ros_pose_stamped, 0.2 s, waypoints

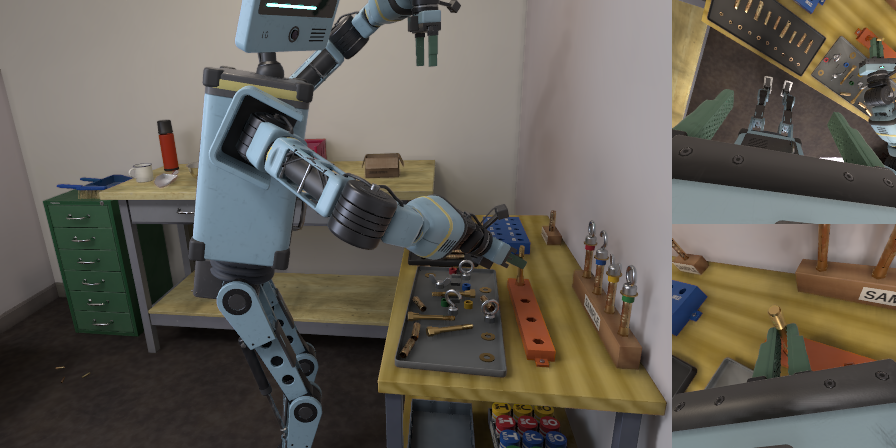R 581 -301 83, 82 21 -54, 24 -97 0, 9. L 453 26 536, 1 0 -100, 0 -100 0, 110. Base. Camera 72 -1334 558, 8 95 -31, 99 -10 -6
right_pose: {position: {x: 0.5805, y: -0.3012, z: 0.0827}, orientation: {x: -0.870, y: -0.106, z: -0.477, w: 0.061}}
right_gripper: {position: 0.0093}
left_pose: {position: {x: 0.4534, y: 0.0261, z: 0.5365}, orientation: {x: -1.000, y: 0.000, z: -0.005, w: 0.001}}
left_gripper: {position: 0.1100}
base: {forward: 0.0000, left: 0.0000, turn_left: 0.000}

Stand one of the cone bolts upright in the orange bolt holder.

right_pose: {position: {x: 0.5805, y: -0.3012, z: 0.0727}, orientation: {x: -0.870, y: -0.106, z: -0.478, w: 0.061}}
right_gripper: {position: 0.0000}
left_pose: {position: {x: 0.4534, y: 0.0263, z: 0.5366}, orientation: {x: -1.000, y: 0.000, z: -0.006, w: 0.001}}
base: {forward: -0.0001, left: 0.0001, turn_left: 0.000}
